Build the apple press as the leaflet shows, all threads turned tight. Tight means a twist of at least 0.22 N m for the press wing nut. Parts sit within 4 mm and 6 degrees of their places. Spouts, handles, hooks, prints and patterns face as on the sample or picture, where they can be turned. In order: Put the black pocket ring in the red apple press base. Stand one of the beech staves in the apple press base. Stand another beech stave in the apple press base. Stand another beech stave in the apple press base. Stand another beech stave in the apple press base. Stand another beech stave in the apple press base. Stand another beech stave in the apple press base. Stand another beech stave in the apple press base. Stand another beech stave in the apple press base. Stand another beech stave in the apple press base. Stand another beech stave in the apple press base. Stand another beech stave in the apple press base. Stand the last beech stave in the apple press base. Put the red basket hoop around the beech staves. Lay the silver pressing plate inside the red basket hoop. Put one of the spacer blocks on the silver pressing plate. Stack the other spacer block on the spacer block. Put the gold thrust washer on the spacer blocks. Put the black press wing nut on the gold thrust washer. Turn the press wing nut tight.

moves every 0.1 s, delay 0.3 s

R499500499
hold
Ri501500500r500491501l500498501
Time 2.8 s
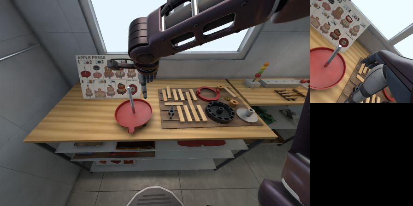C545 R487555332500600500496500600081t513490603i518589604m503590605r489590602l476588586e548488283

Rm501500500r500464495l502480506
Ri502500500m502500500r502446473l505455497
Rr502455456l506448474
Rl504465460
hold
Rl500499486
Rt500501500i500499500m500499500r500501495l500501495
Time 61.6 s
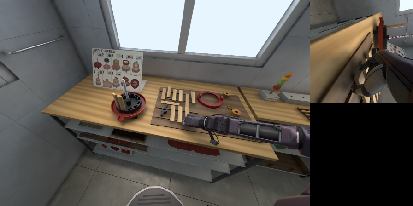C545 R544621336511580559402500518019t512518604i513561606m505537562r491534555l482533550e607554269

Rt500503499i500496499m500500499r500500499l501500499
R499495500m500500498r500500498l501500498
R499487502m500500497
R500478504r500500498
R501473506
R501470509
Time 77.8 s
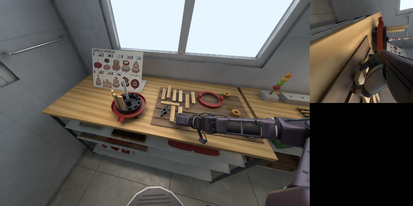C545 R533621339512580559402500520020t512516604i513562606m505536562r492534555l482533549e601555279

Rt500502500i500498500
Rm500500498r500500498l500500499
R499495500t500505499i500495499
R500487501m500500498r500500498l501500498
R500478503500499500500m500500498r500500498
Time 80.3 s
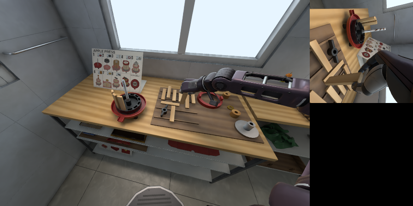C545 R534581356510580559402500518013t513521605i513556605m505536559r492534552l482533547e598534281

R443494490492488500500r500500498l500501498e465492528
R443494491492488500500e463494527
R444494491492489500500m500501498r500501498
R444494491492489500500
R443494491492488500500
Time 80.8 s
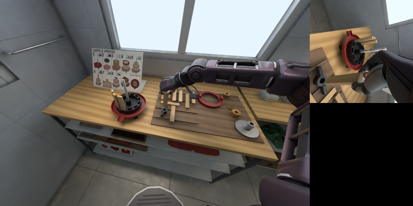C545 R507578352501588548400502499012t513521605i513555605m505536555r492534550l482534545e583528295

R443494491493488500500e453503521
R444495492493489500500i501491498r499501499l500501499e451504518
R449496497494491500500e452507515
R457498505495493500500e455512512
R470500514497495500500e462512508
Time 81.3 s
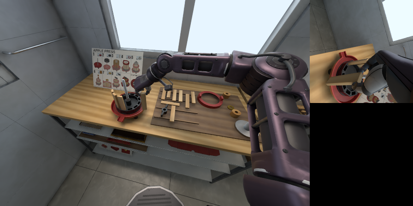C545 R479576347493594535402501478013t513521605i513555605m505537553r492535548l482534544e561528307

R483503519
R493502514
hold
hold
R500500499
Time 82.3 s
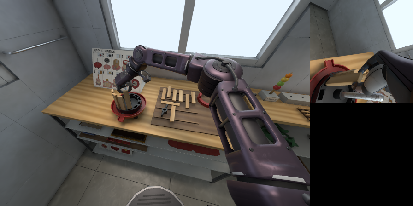C545 R460576353490596526406499467013t513521605i513556605m505537553r491536547l482535543e539534313

R500504499
R500505499
R499505499
R499505499
R499505499
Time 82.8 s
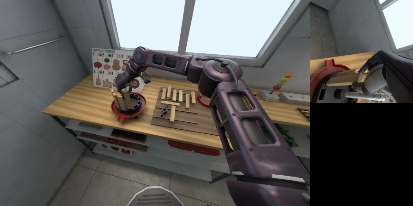C545 R460577353490596526406499467013t513521605i513556605m505537553r491536547l482535543e539535313

R500505499
R500506499
R499506499
R499505499
R499505499
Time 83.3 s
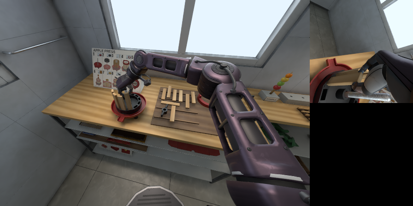C545 R460580353490596527406499467013t513521605i513556605m505537553r491536547l482535543e540536313

R499504499
hold
hold
hold
R495499498500507500500
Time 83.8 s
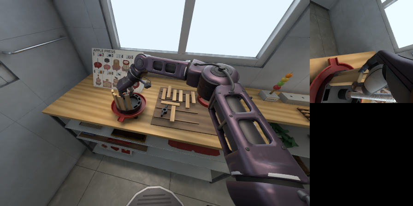C545 R460583353490596526406499467013t513521605i513556605m505537553r491536547l482535543e540538314

R491499497500513500500
R489499496500517500500e495481497
R488499496500518500500e492478496
R487499497500518500500e487477495
R487499498500518500500
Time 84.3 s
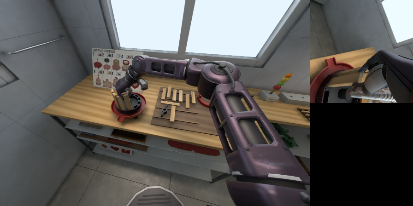C545 R458583352493596527402499478013t512521605i513555605m505537553r491536547l482535543e539536313

R487499499500518500500
R488499500501518500500
R488500500501517500500
R489499501500516500500e481488493
R492499500500511500500e488496497
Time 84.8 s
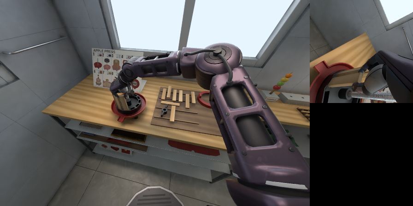C545 R452583352502596528400500510013t511521605i513555605m505537553r491536547l482535543e533525311

R496499500500504500500e496500499
R501499498500497500500
R503499498500494500500t503510498
R503500498
R501500499
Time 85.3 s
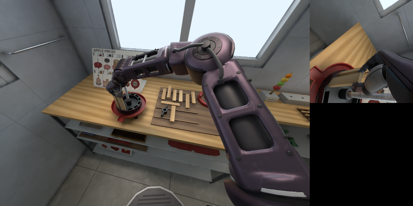C545 R449583352508596527404500527013t512521605i513555605m505537553r491536547l482535543e526520308

hold
hold
hold
hold
R500500498
hold
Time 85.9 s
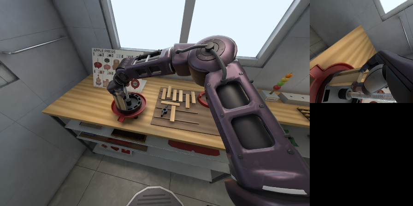C545 R450583352506596527403500523013t513521605i513555605m505537553r491536547l482535543e528522309

hold
hold
R500499499t501505499i501495499
R500498498t499500500i500499500
R500497498t500498500i500502500
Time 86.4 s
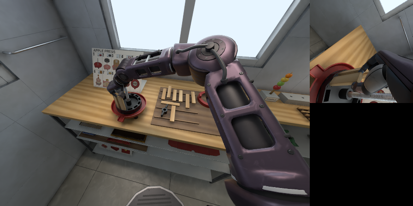C545 R450583352506596527403500523013t513521605i513555605m505537553r491536547l482535543e528521309

R500497499t500496500i500504500
hold
Rt500498500i500503500
Rt500501500m500499504r500498502l500500502
Rt500501500
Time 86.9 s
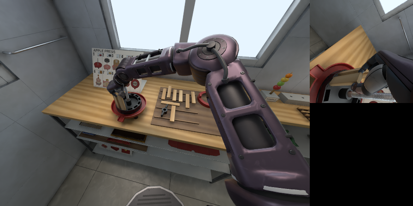C545 R451583352506596527403500523016t513519605i513557606m505537553r491536547l482535543e528521309

hold
R499495497r500500501
R499487494r500500501l500499501
R506481491501500500500m500500502r500500502l500500501
R521481490503499500500m500500503l501498503
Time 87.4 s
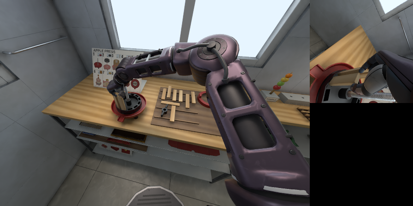C545 R451582352506596527403500523018t513518605i513560606m505536557r491534549l481535545e528521309

R535490490505499499500m500500504r500501504l501499502
R545505491506499498500i500499500m500501503e543494496
R547517492506499498500m500500502l500500501e546505499
R547523493507499498500m500500502r500500502l500500501e545508498
R546525493507499498500l500500501
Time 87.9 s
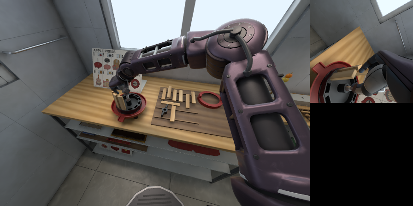C545 R458576349506595531402499522018t513518605i513561606m505536560r491534551l482534547e537514306

R546526492507499498500l500500501
R545526492506499498500
R546527493506500498500l500500501
R545527493507500498500
R544527493507499498500
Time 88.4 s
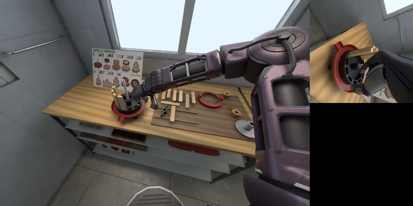C545 R482586346508590542402499520017t513518605i513560606m505536562r491534555l482534548e559518304

R544527493506499498500
R545527493506499498500
R543526493506499499500l501499500
R538523494506499499500e531522475
R528517495504500498500
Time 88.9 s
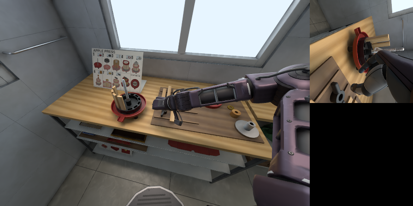C545 R505600343510585552402500519017t513518605i513560606m505536562r491534555l481534549e581533298

R513508498502500499500l500500501
hold
R499500500
hold
hold
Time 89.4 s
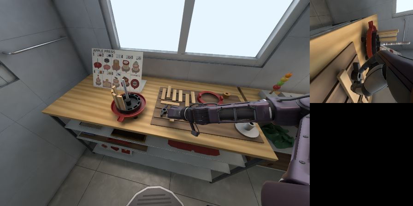C545 R522610341511580559402500518017t513518605i513560606m505536562r491534555l482533549e594543289

hold
R499499500
R499499501
hold
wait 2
R498509499500501499500t500499500i500502500
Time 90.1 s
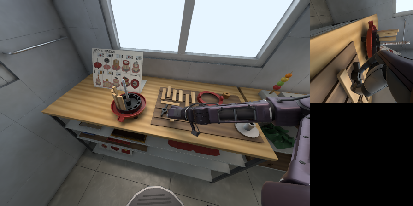C545 R522610341511580559402500518017t513518605i513560606m505536562r491534555l482533550e594543288

R497518499501502499500
R497522500
R498519500500501500500
R499516499
R499513499
R499508499
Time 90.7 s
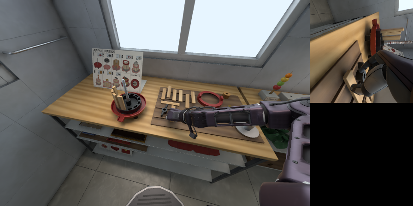C545 R521615341512579559402500520019t513517605i513562606m505536563r491534555l482533550e593548290

hold
hold
hold
Rt500506500i500494500
hold
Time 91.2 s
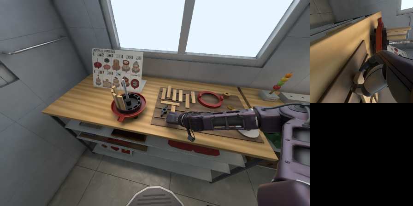C545 R521621341512580559402500520019t513517605i513562606m505536563r491534555l482533550e593552290

Rt500506500i500493500
hold
Rt500504499i500495499m500500499l500500499
Rm500500498r500500499l500500498
R499495500r500500498
R500487501m500500498l501500498
R500478503
R501472505
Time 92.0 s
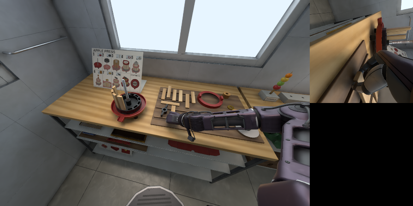C545 R521621341512580559402500520013t513521605i512557606m505536562r491534555l482533549e593552290

R501469508500499500500
R502468512
R503470516500500500500e498478498
R503471520e499484498
R504474523e497487500
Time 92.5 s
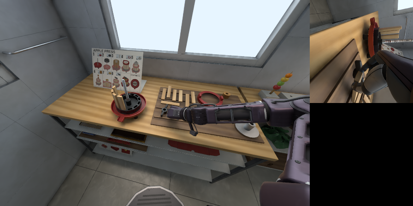C545 R522610343512580559402500520013t513521605i512556606m505536560r492534553l482533548e593544290

R504477525e497489501
R503476522e497492501
R502472517e498490499
R501468509e499485496
R500465503e501487494
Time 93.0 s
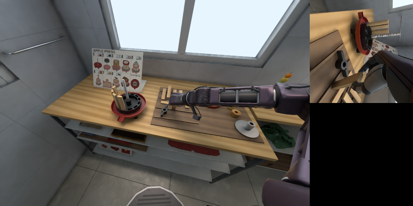C545 R524597354512580559402500520013t513521605i512556606m505536560r492534553l482533548e592535289

R499472500e503495495
R499486499
hold
hold
R499499499
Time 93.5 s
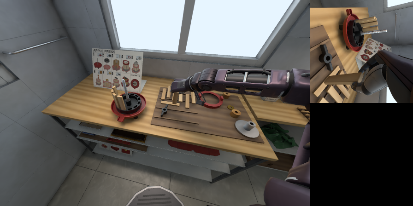C545 R525582359512580559402500520013t513521605i512556606m505536560r492534553l482533548e591530288

hold
R496499498500499500500t500506498i501495498m500500499r500500499
R482497496497496500500t500509498i502491498m500500498r500500498l500501498
R465494492494491499500t500510497i502491497m500500497l500500498
R451492489492488499500t500510498i501490498r500500498
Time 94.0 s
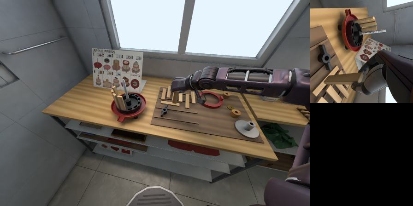C545 R525581359512580559402500520013t513521605i512556606m505536560r492534553l482533548e592530288

R445492488491487499500m500500497r500500498l500500498
R444491488491486499500r500500498e465494524
R444491487491486499500e462495523
R444491487491486499500t501510498m500500498r500501498l500501499e461499522
R444491487491486499500e458503522
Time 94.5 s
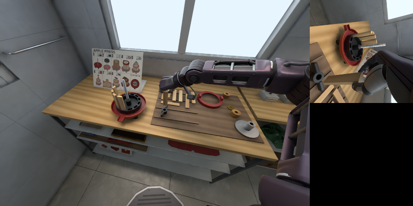C545 R507579355505585552400503505012t512522604i513556606m506536557r492534550l482533546e582527296

R444491487490486499500e455505520
R445491488491487499500e452507518
R449493495492488499500m500501499r500501499l500501499e451510515
R456496503494490500500e452513513
R469500513496494500500e460514509
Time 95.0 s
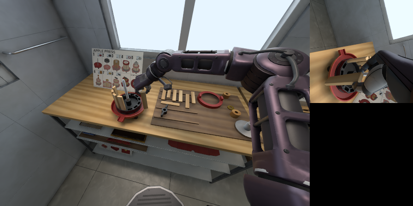C545 R479575348496593537402504479012t512522605i513556606m506536554r492535548l482534544e560526307

R482502518e471511505
R493502514
hold
hold
hold
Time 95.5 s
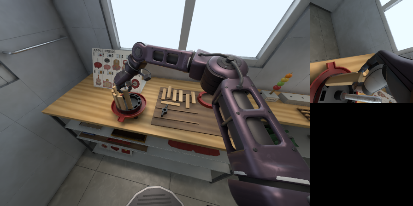C545 R460573351492596526406502465012t512522605i513556606m506537553r492536547l481535543e539532312

hold
hold
R499500500499502500500
R499501500499503501500
R499503499
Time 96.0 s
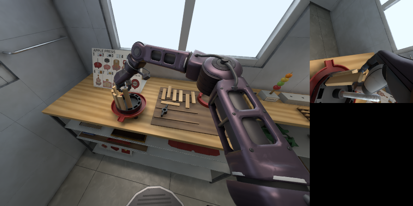C545 R460574352492596527406502466012t512522605i513556606m506537553r492536547l481535543e538532313

R500503499500501500500
R500504499
R499505499
R499506499
R499506499
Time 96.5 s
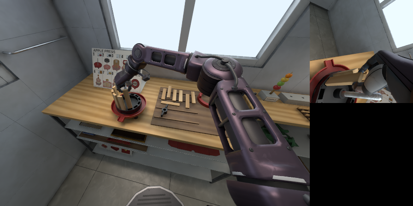C545 R460575353492596526405501469012t512522605i513556606m506537553r492536547l481535543e538533313

R499505499
R500505499
R500505499
R500506499
R499499499
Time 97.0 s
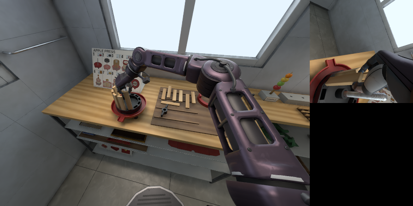C545 R460578353492596526405501469012t512522605i513556606m506537553r492536547l481535543e538534313

hold
hold
hold
hold
hold
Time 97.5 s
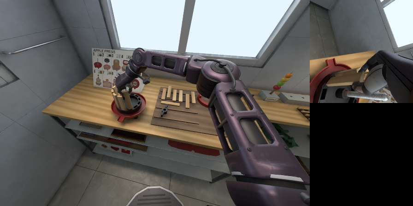C545 R460578353492596526405501469012t512522605i512556606m506537553r492536547l481535543e538535313

R500495499
R500491499
R499488499
R499489499
R499493499
hold
